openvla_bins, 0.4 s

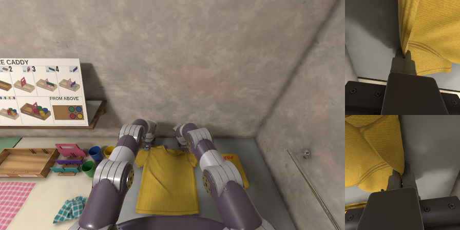R 111 234 991, 31 66 68, 10 -74 67, 7. L -172 222 998, -21 69 69, 0 70 -71, 2. Base. Camera 1667, 0 -72 -70

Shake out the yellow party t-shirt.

133 127 129 140 148 165 14 128 128 128 128 128 128 0 128 128 128
